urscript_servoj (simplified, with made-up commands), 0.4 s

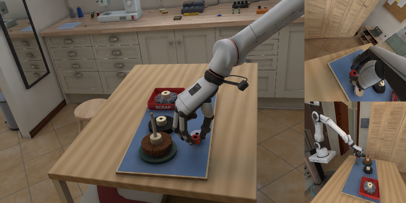R joints 10 10 117 36 31 -76, 620 -15 954, 0 -1 -100, 93 37 0, 21, tips 22 46 176, 33 88 178, 9 90 178, -14 58 84, -30 58 76. Torso joints 503. Camera 558 783 1558, 20 -85 -49, -98 -15 -14
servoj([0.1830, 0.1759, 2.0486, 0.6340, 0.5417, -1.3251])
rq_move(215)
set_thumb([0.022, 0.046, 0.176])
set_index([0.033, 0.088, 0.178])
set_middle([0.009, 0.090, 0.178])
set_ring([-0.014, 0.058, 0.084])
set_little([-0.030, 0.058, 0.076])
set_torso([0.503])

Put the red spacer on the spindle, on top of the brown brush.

servoj([0.1790, 0.1448, 1.8521, 0.3448, 0.7567, -1.1112])
rq_move(244)
set_thumb([0.022, 0.055, 0.174])
set_index([0.033, 0.085, 0.177])
set_middle([0.008, 0.084, 0.176])
set_ring([-0.014, 0.061, 0.080])
set_little([-0.030, 0.059, 0.073])
